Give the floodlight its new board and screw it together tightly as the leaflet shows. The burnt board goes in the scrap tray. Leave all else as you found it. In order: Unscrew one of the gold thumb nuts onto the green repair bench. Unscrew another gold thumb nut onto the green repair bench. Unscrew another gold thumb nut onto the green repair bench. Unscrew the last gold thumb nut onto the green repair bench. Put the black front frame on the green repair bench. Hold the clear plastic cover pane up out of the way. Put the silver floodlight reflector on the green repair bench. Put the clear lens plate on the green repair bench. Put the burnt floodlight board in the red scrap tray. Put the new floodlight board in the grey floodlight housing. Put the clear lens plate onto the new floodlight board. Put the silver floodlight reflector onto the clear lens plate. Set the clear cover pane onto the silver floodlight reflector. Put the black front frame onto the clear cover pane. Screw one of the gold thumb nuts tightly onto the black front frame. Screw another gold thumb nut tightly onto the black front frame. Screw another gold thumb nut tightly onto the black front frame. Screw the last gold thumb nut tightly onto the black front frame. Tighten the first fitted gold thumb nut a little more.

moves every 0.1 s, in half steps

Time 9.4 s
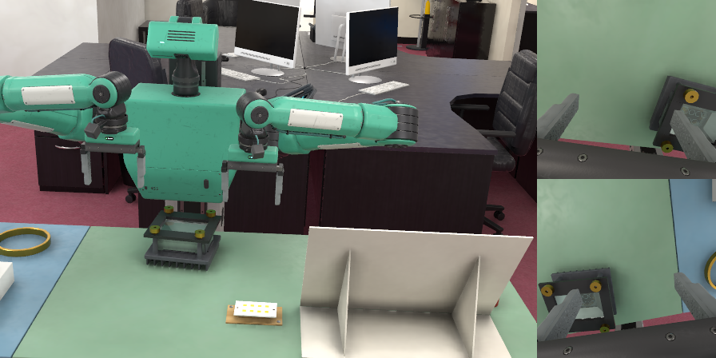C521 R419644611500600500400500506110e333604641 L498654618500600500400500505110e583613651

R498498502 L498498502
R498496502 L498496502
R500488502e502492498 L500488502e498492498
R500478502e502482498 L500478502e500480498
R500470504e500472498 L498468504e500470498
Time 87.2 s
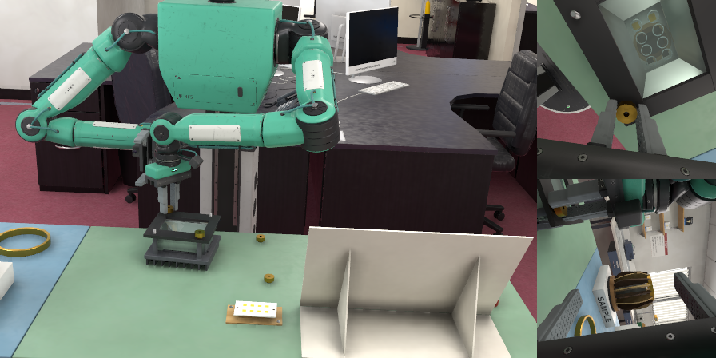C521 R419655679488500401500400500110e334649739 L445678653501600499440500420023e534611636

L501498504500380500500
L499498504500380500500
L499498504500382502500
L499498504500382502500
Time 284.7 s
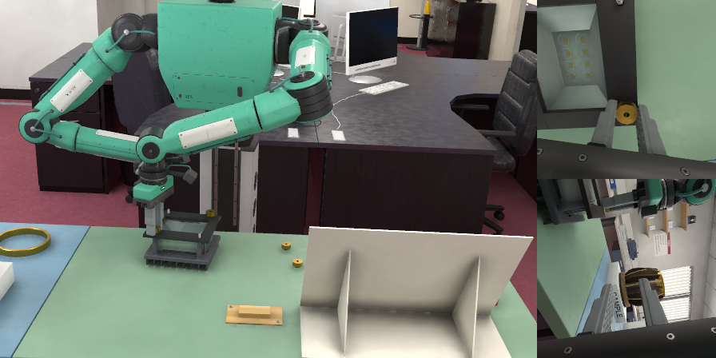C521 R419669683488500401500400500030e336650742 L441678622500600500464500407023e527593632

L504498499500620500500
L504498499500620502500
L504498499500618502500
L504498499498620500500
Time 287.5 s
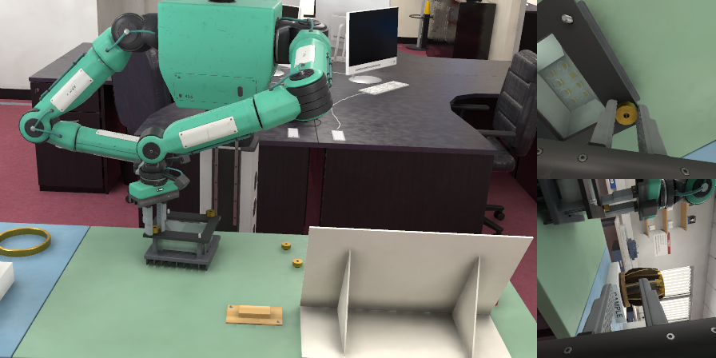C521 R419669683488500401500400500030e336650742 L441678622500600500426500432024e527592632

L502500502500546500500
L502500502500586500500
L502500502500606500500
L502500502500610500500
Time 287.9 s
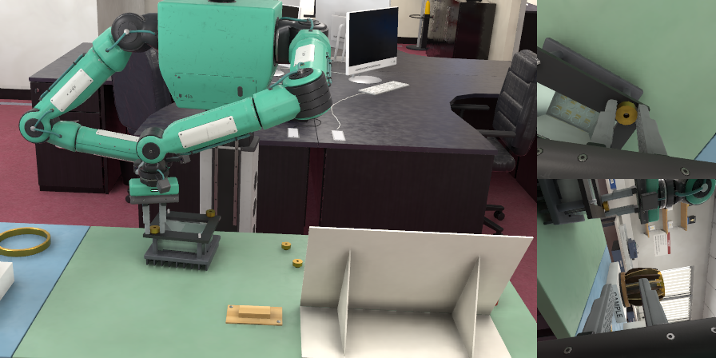C521 R419669683488500401500400500030e336650742 L441678622500600500401500488024e527592632

L504502501500610500500
L504502501500604500500
L504500501500564500500
L504500501500524500500
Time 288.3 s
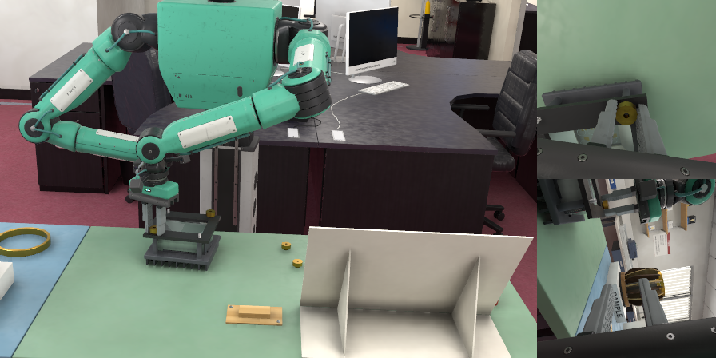C521 R419669683488500401500400500030e336650742 L441678622500600501410500544023e526591632

hold
hold
L504500501500540500500
L504500501500572500500
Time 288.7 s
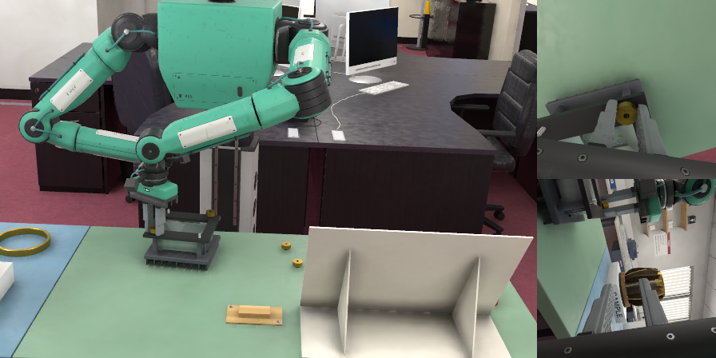C521 R419669683488500401500400500030e336650742 L441678622500600501421500561023e526591632

L504500501500554500500e498496500
L504500501500522500500
hold
hold
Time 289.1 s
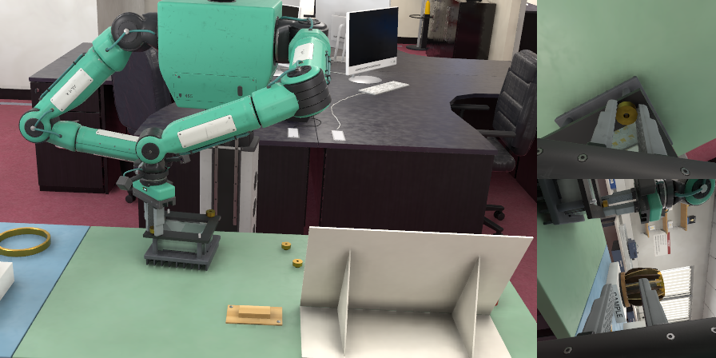C521 R419669683488500401500400500030e336650742 L441678622500600501431500572024e526590632

L504500501500502500513
hold
hold
hold
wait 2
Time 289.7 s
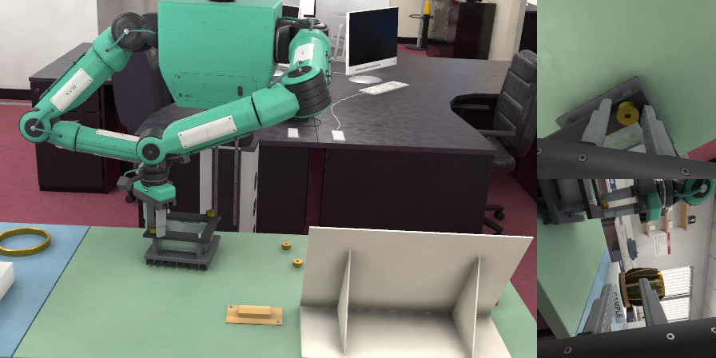C521 R419669683488500401500400500030e336650742 L441679622501600501432500573037e526590632

L504476503498464500500
L511456505498428500500
L534450512500412500500
L559458520500412502500e562472498
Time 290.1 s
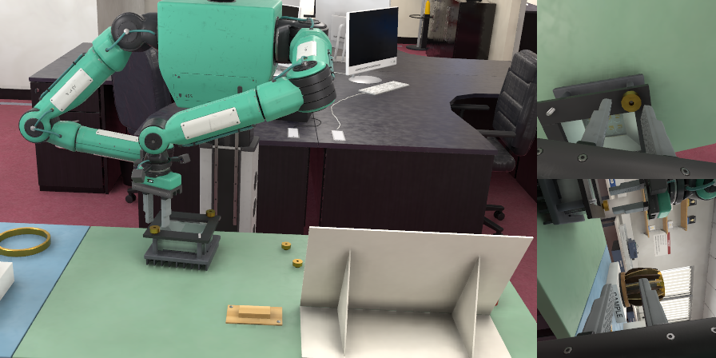C521 R419669683488500401500400500030e336650742 L444672623500600500408500538037e530586631

L580476526500412500500e579478501
Re498502498 L591496530500412500500e583488505
L595510534500412500500
L598514535502412500500
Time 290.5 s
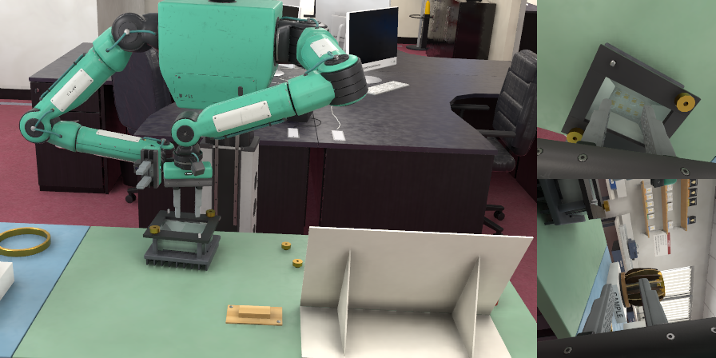C521 R419669683488500401500400500030e336650742 L460670628500600499402499481037e549583633

L595512534502412500500
L595516534500412498500
L593520534500412498500
L593528532502412500500e587516535
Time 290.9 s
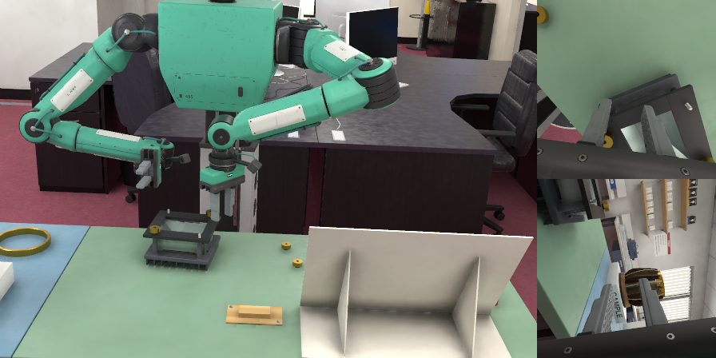C521 R419669683488500401500400500030e336650742 L483674637500600499441499419037e568586638

L591534532502412500500
L589538532500412498500
L587542533500412498500
L587542531500412500500
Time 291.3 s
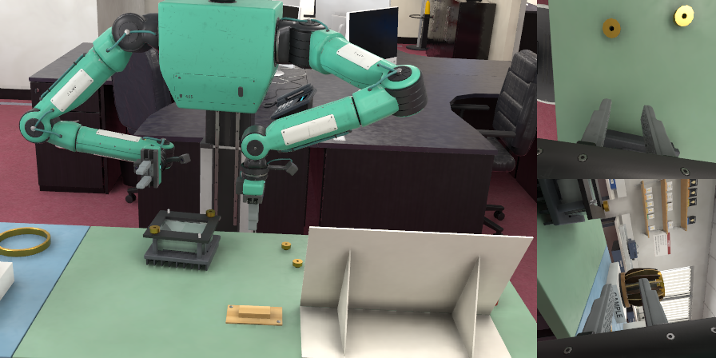C521 R419669683488500401500400500030e336650742 L502682644500600500502500400037e586592648

L587540531500412500500e577524560
L583538531500412498500
L566530525500412498500
L545520516500418500500
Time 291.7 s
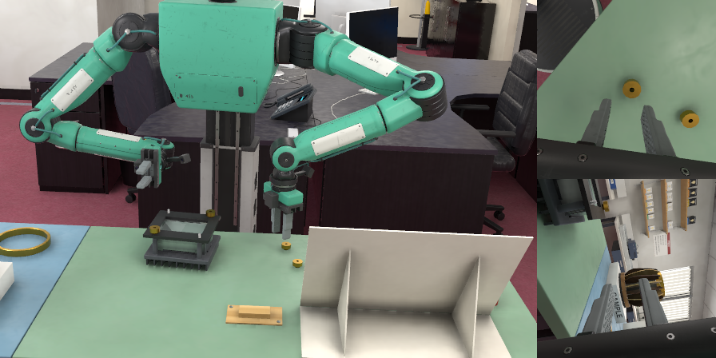C521 R419669683488500401500400500030e336650742 L517689649501600500557500418037e601597662

L523510509500448500500
hold
hold
hold
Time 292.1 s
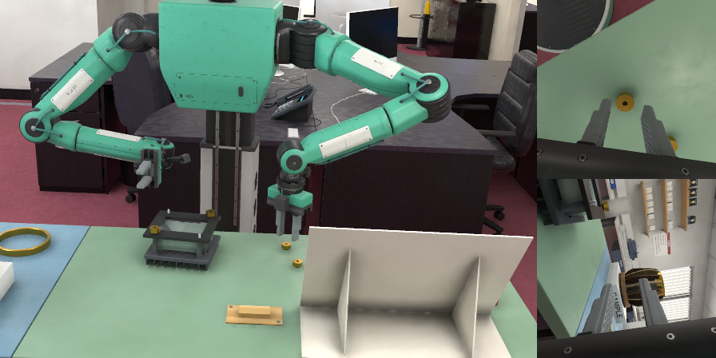C521 R419669683488500401500400500030e336650742 L522692651500600500579500439037e604599665

hold
L500498502500500500500
L498508502500502500500
L496524503500504500500e491508491
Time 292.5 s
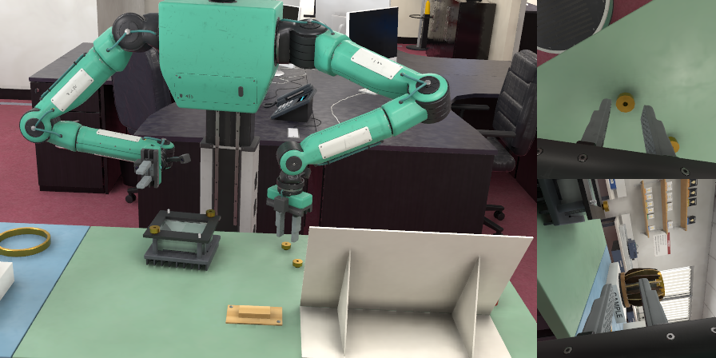C521 R419669683488500401500400500030e336650742 L522692651501600500579500439037e604599665

L496532503500506502500e489510491
L500530500
L500520502
L500508502
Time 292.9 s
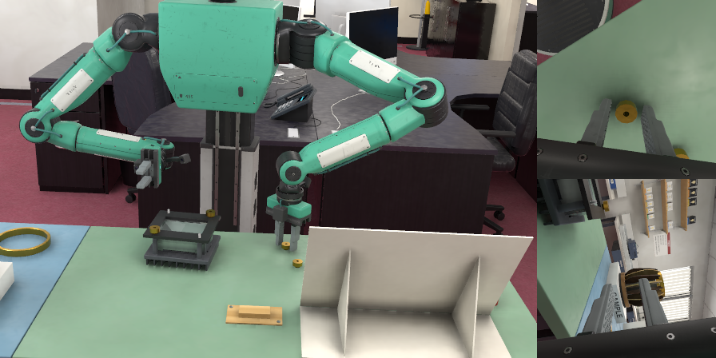C521 R419669683488500401500400500030e336650742 L521699651500600501577501437037e602602664

hold
hold
L500498502498500500464
hold
hold
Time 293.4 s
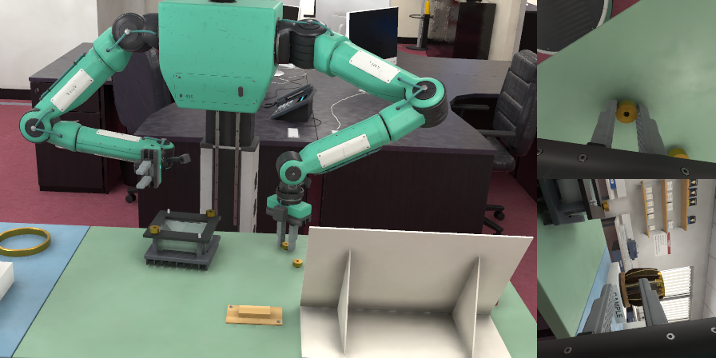C521 R419669683488500401500400500030e336650742 L521699651500600500577500437024e602602664

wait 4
L498498502
L496498503
hold
hold
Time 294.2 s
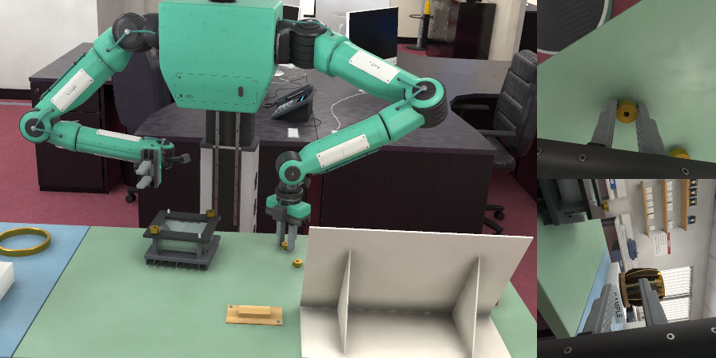C521 R419669683488500401500400500030e336650742 L521699651500600500577500437023e602602664

hold
L476482501500476500500
L452464502502452498500
L430446505502442498500e456506461
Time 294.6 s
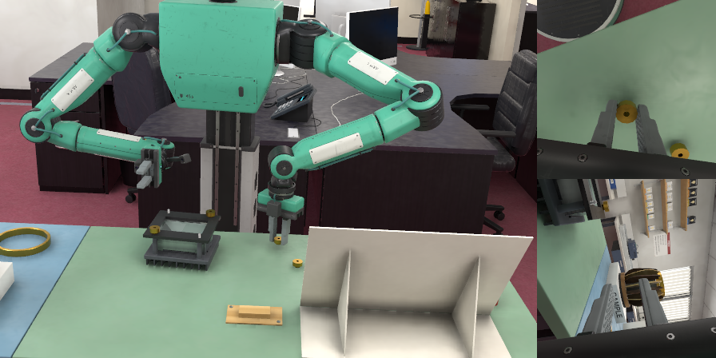C521 R419669683488500401500400500030e336650742 L514694651500600501590500456023e599603661

L416436505500442500500e445506455
L410434506500444500500e437506452
L410434506500442500500
L412434506500442500500
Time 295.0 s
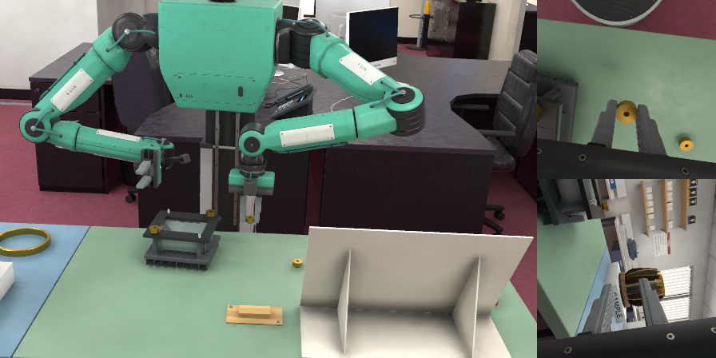C521 R419669683488500401500400500030e336650742 L495680651500600500600500498023e586604651

L410436506500442500500
L404452507500444500500e407508454
L396470508500444500500
L392482506500442500500
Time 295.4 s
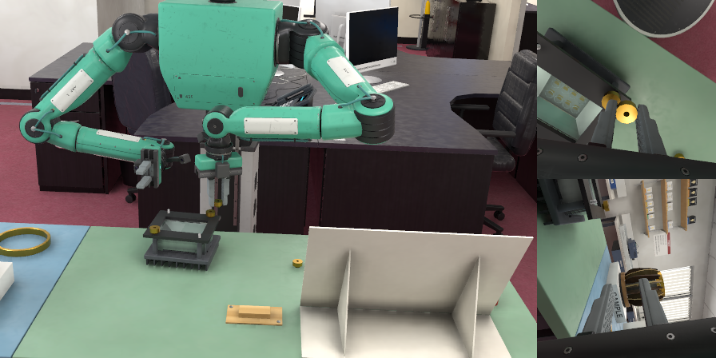C521 R419669683488500401500400500030e336650742 L473671652500600500592500540023e567607641

L392486506500442500500
L392490506500442500500
L396490506500442500500e393518488
L414492506500442502500
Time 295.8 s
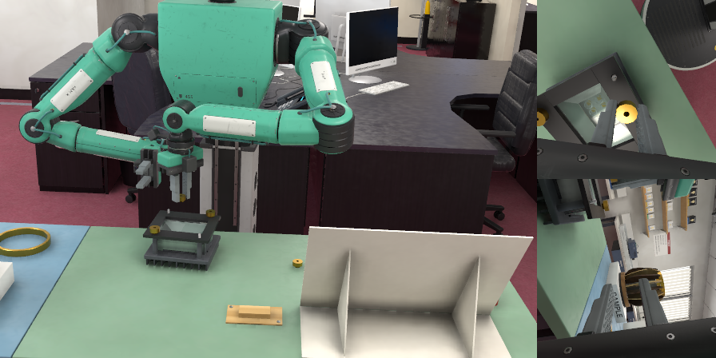C521 R419669683488500401500400500030e336650742 L450669652500600501566499575023e543613637

L438494506500446502500
L470496504500466502500
hold
hold
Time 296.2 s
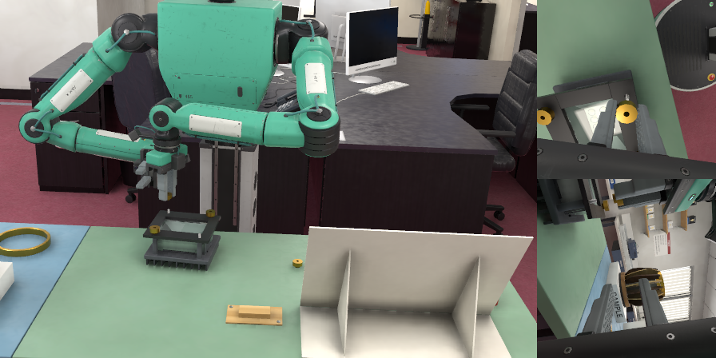C521 R419669683488500401500400500030e336650742 L444668652499600501549500587023e535615637

hold
hold
hold
hold
hold
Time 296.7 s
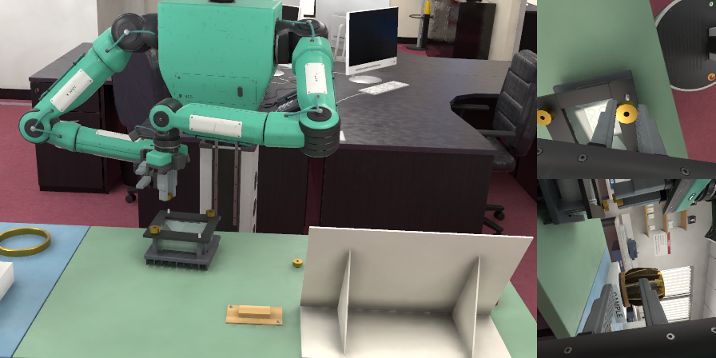C521 R419669683488500401500400500030e336650742 L444669652499600501550500587023e535615637

L504498501
hold
hold
hold
L503516504498500498500
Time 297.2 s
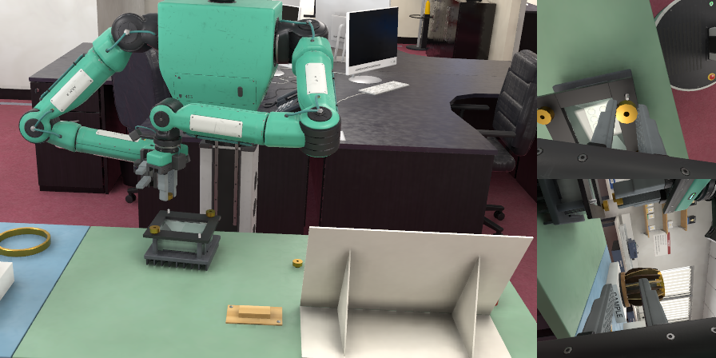C521 R419669683488500401500400500030e336650742 L445669652499600501550500587023e535615637

L503530506
L503532506
L503526504
L502522502
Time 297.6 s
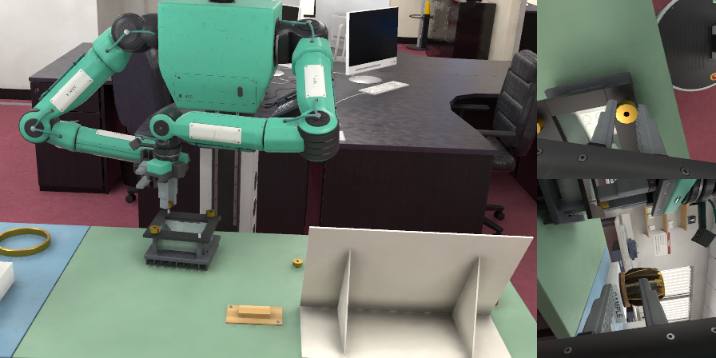C521 R419669683488500401500400500030e336650742 L445675653500600500550500587023e535618639

L502516502498508500500
L502508502500550500500
L503504504500594500500
L503504504500616500500
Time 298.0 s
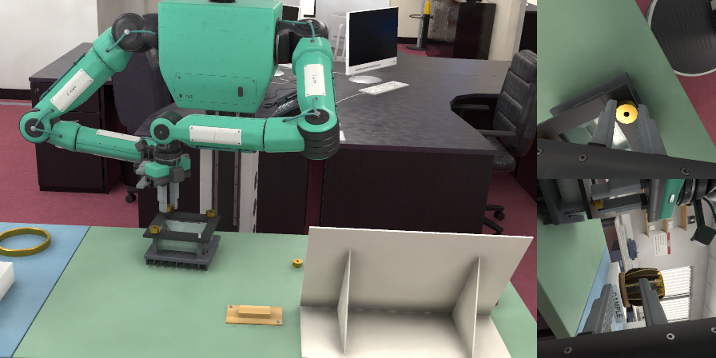C521 R419669683488500401500400500030e336650742 L445677653500600499577500564023e535616638

L503504504500620500500e494462487
L503504504500620502500
L503504504500620502500
L503504504500622502500
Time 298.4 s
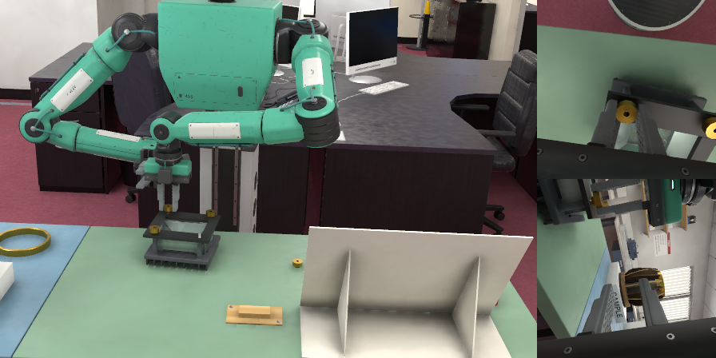C521 R419669683488500401500400500030e336650742 L445677653500600500598500481023e533608635

L503504504500620502500e493464491
L504504503500620502500
L504504503500620502500
L504504503500620502500
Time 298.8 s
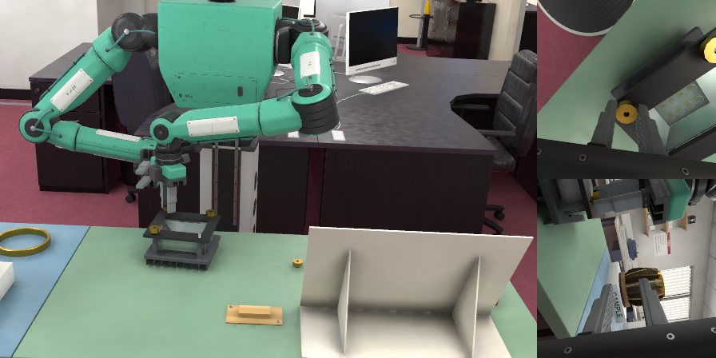C521 R419669683488500401500400500030e336650742 L445677653500600500547500412023e532600633

L504504503500620500500
L504504503500622500500
L504504501500622500500
L504504501500622500500e491470495
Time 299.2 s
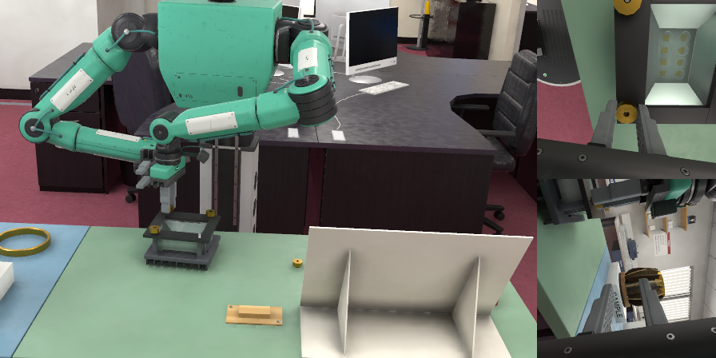C521 R419669683488500401500400500030e336650742 L445677653500600500470500404023e530595632

L504504501500620500500
L504504501500620500500
L504504501500620500500
L504504501500620500500
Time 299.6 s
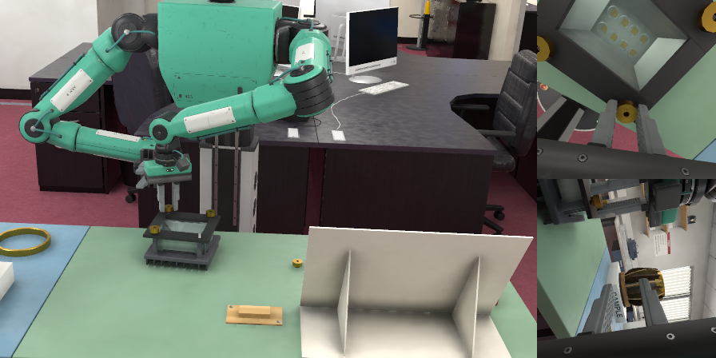C521 R419669683488500401500400500030e336650742 L445677653500600500403500474023e527589632

L504504501500620500500
L504504501500620502500
L504504501500620502500e492478499
L504504501500620500500
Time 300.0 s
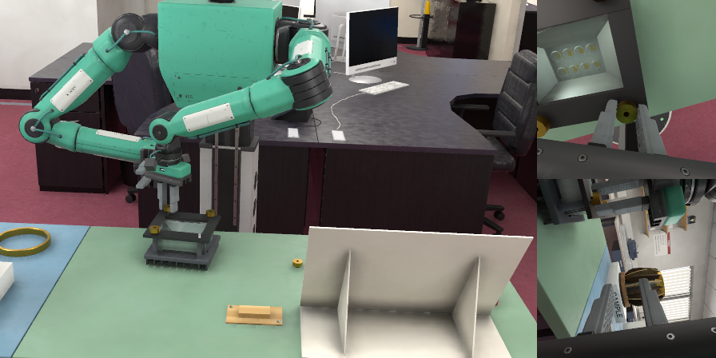C521 R419669683488500401500400500030e336650742 L444677653500600500419500558023e526585631

L504504501500622500500
L504504501500620500500
L504504501498612500500
L504504501500570500500
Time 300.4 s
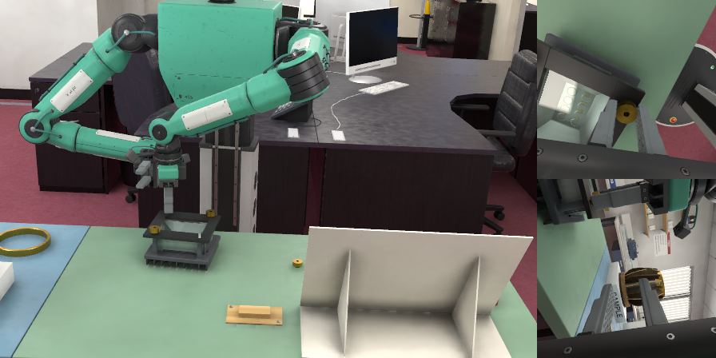C521 R419669683488500401500400500030e336651742 L444677653500600500493500600023e524582631

L504504501500526500500
hold
hold
L504504501500450500510
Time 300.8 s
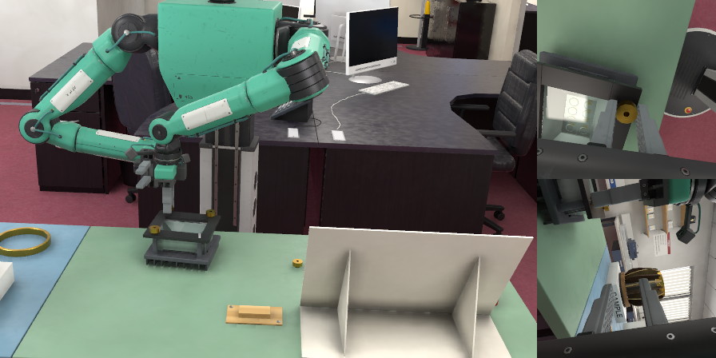C521 R419669683488500401500400500030e336651742 L444677653500600500504500600023e524581631

L504504501500400500508
L504502501500382500500e508512499
Re500496498 L502498502500382500500
L501496504500382500500
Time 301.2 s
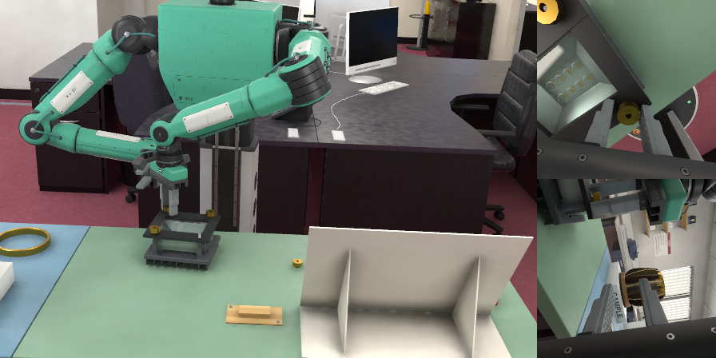C521 R419669683488500401500400500030e336651742 L445678653500600500431500572031e525584631

L501498504500380500500
L504502501500378500500
L504498499500380500500
L502498502500380500500
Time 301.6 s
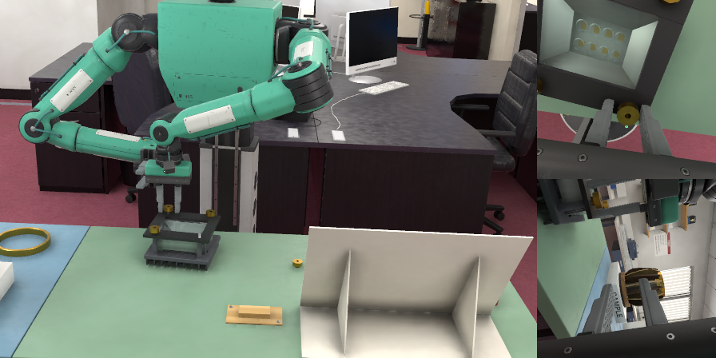C521 R419669683488500401500400500030e336650742 L445678653500600500400500502031e527588631

L501498504500382500500
L500498502500382500500
L502498502500380500500
L502498502500380500500
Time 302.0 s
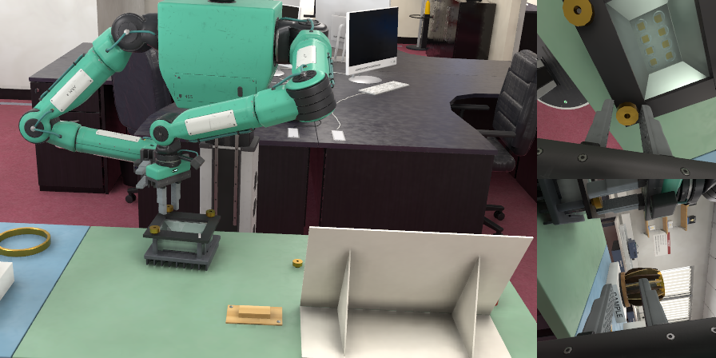C521 R419669683488500401500400500030e336650742 L445678653500600500445500417031e529594632

L502500502500380500500
L500500502500380500500
L502498502500382500500e507526505
L502498502500382500500
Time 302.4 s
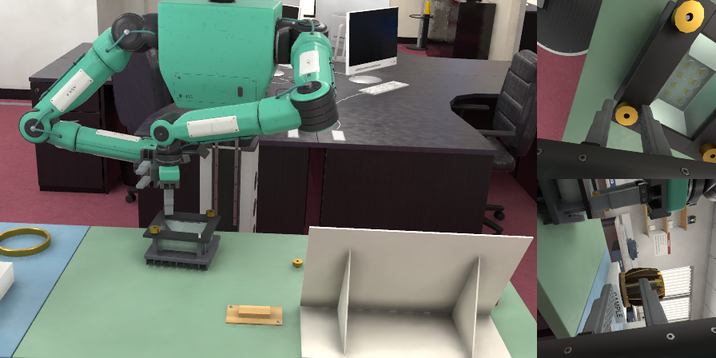C521 R419669683488500401500400500030e336650742 L445678653500600500530501405031e532600633

L502498502500380500500
L502498502500380500500
L502498502500380498500e505528507
L502500502500380498500
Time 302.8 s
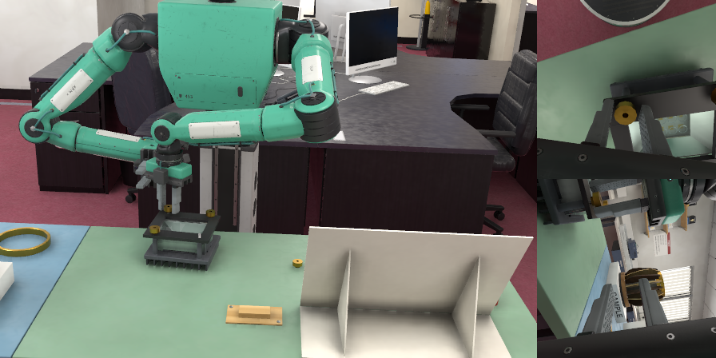C521 R419669683488500401500400500030e336650742 L445678653499600500589500454031e533606635

L500500502500380500500
L500500502500380500500
L502498502500390500469e503530510
L502498502500430500500
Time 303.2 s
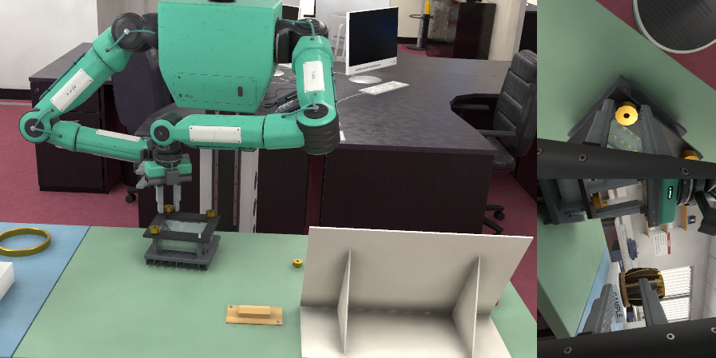C521 R419669683488500401500400500030e336650742 L445678653500600500587500549024e535614637

hold
hold
L502498502500508500500
L502498502500550500500
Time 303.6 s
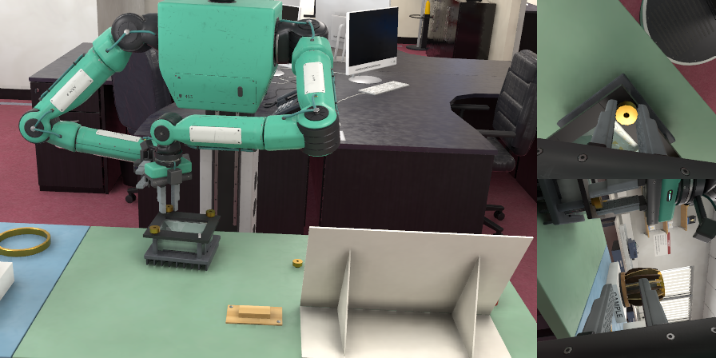C521 R419669683488500401500400500030e336650742 L445678653500600500582500558023e535614637

L502498502500596500500
L502498502498616500500
L502498502498618500500
L502498502500620500500
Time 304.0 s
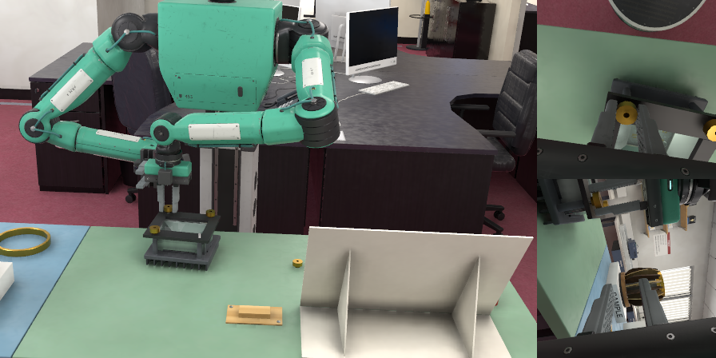C521 R419669683488500401500400500030e336650742 L445678653500600500600500493023e533608635

L502498502500620502500e493464491
L502500502498618502500
L504500501498620502500
L504500501500622502500
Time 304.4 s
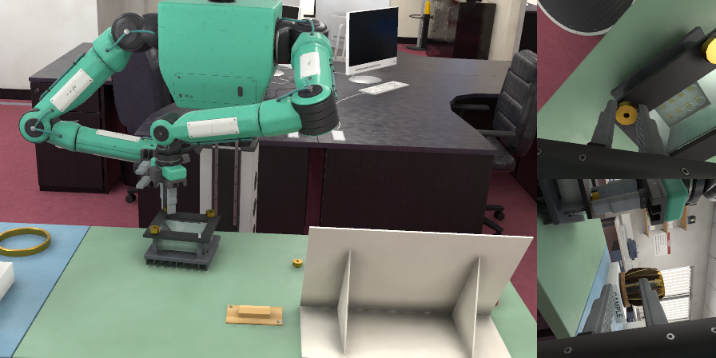C521 R419669683488500401500400500030e336650742 L445678653499600500546500411023e532601633

L504500501500620500500
L504500501500620500500e489470495
L504500501500620500500
L504500501500620500500
